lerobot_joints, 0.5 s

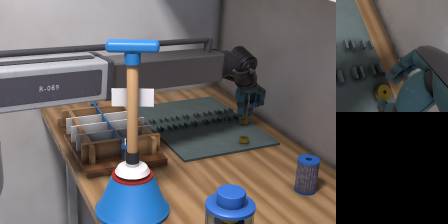R joints -17 86 323 20 -54 -35, 882 326 41, -1 0 -100, 71 71 0, 37, tips 15 22 122, 24 74 123, 6 74 122, -9 32 78, -18 32 70. Torso joints 622. Base. Camera 130 -1125 683, 30 88 -37, 95 -32 2
{"j1.pos": -17.1, "j2.pos": 85.7, "j3.pos": 322.5, "j4.pos": 20.5, "j5.pos": -54.1, "j6.pos": -35.1, "grip.pos": 40, "thumb_x.pos": 15.5, "thumb_y.pos": 22.0, "thumb_z.pos": 121.7, "index_x.pos": 23.8, "index_y.pos": 74.0, "index_z.pos": 122.8, "middle_x.pos": 6.3, "middle_y.pos": 74.4, "middle_z.pos": 122.5, "ring_x.pos": -8.6, "ring_y.pos": 31.5, "ring_z.pos": 78.3, "little_x.pos": -18.3, "little_y.pos": 32.1, "little_z.pos": 70.3, "t1.pos": 622.3, "forward.pos": 0.0, "left.pos": 0.0, "turn_left.pos": 0.0}

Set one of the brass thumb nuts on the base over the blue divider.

{"j1.pos": -17.1, "j2.pos": 84.5, "j3.pos": 322.9, "j4.pos": 20.6, "j5.pos": -52.5, "j6.pos": -35.7, "grip.pos": 39, "thumb_x.pos": 15.4, "thumb_y.pos": 21.7, "thumb_z.pos": 121.7, "index_x.pos": 23.8, "index_y.pos": 72.0, "index_z.pos": 123.1, "middle_x.pos": 6.3, "middle_y.pos": 72.5, "middle_z.pos": 123.0, "ring_x.pos": -8.6, "ring_y.pos": 31.5, "ring_z.pos": 77.4, "little_x.pos": -17.8, "little_y.pos": 32.0, "little_z.pos": 70.7, "t1.pos": 622.3, "forward.pos": 0.0, "left.pos": 0.1, "turn_left.pos": 0.0}
